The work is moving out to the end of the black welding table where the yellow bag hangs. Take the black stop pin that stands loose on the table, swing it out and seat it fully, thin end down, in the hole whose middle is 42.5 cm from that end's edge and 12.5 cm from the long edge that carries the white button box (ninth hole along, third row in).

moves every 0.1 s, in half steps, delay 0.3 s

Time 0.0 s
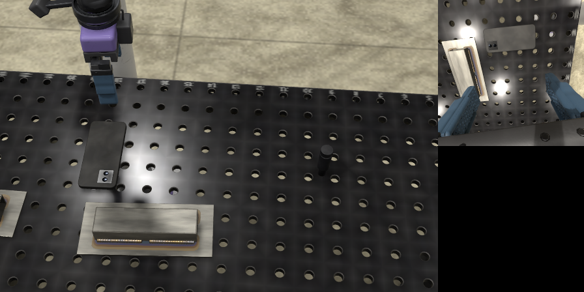C554 R457692426500600500497500600094e435607483

hold
R513502501498496500500
R531508500496488501500
R549512500495478503500
R562514499491470504500
R564516500489466505500
R560516499491466504500
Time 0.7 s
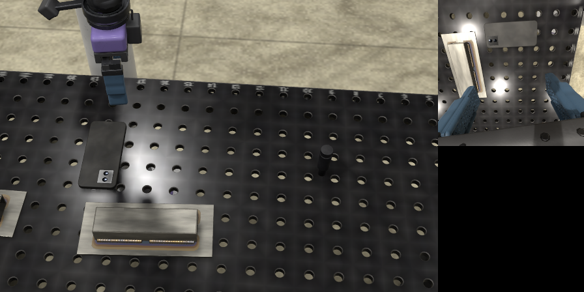C554 R462693426499600498491502600094e437607483

R555514498491466504500
R553512499489466505500
R549512500489464505500
R547512498491464504500
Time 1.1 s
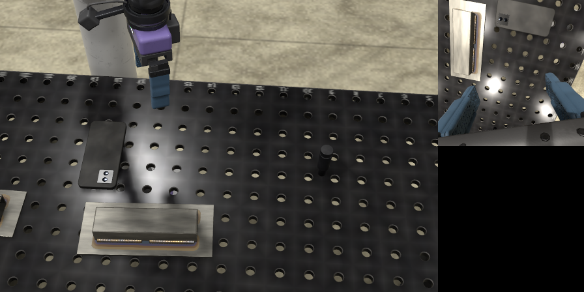C554 R475697426497599490466508594094e444608481

R547512498491466504500
R547512496489466505500
R545510497489466505500
R543510497489466505500
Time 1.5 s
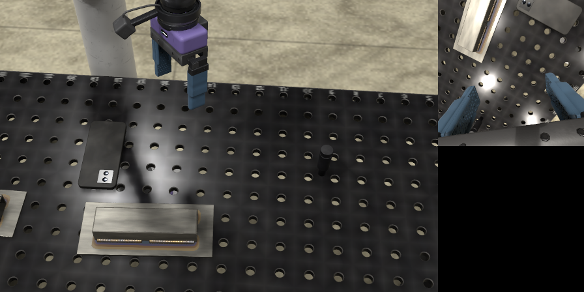C554 R486699426497598481441513580094e450609480

R543512499489466505500
R545512499491464504500
R543510497491466504500
R543510497489466505500
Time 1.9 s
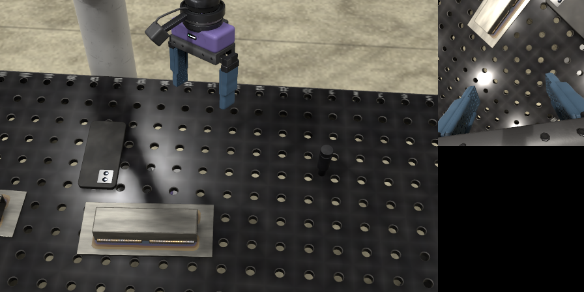C554 R496702425499596472422516560094e455610479

R545512497489466505500
R543512497491466504500
R543512499491464504500
R545512499491464504500
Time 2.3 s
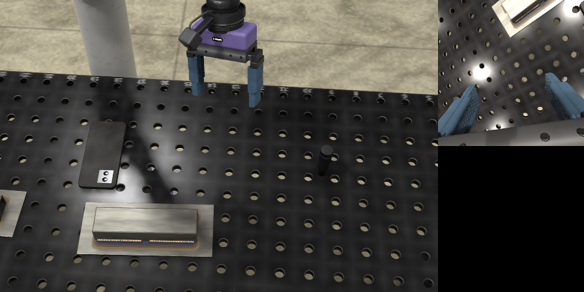C554 R506704425503594465408517536094e461611479

R547512496489466505500
R547514496489466505500
R547516498491466504500
R547516498491466504500
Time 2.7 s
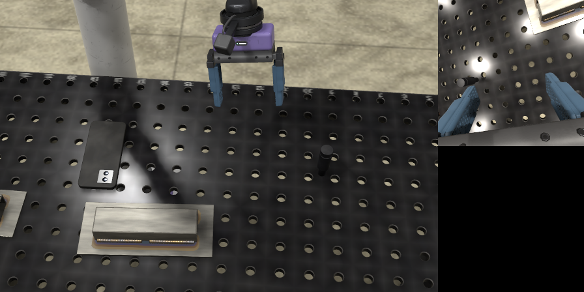C554 R516707424510591461401515509094e466613478

R548516496489464505500
R550518495489464505500
R552522495490466502500
R556526494490466502500
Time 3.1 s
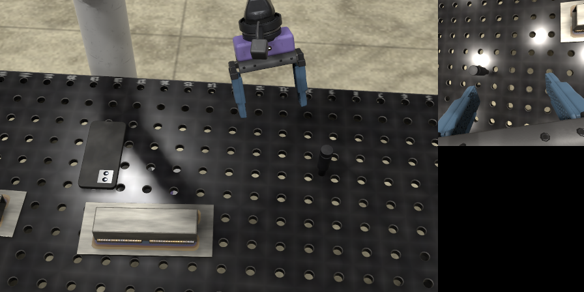C554 R526711424517589457402510482094e473616476

R556528492491468504500
R553532491491470504500
R542532487493476504500
R528528489494482501500
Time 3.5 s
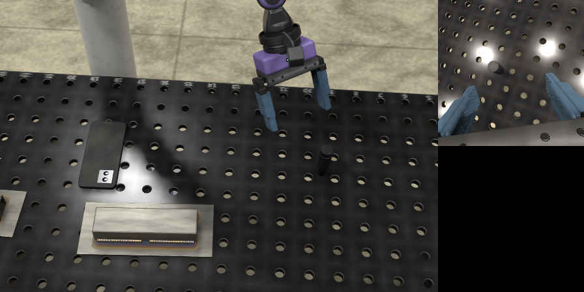C554 R538716422526586456410505456094e480621474

R515518492
R505506497
R501500498500498500500
hold
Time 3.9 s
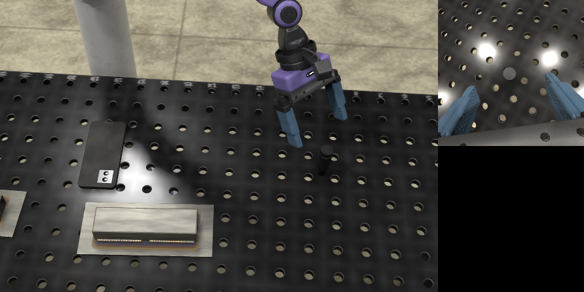C554 R546723420531585457419500442094e487627470

hold
R500504500500502500485
R506522492
R514540482500500500470
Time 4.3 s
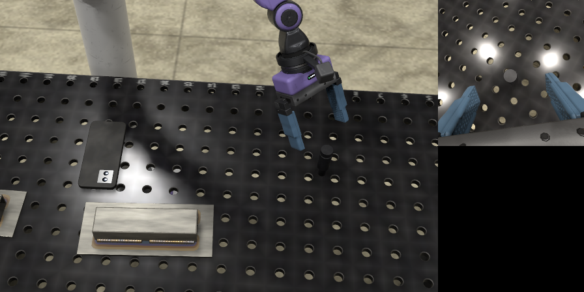C554 R547723419532584457419500441094e488628470

R517546477
R515544478500500500469
R512534482
R508522490
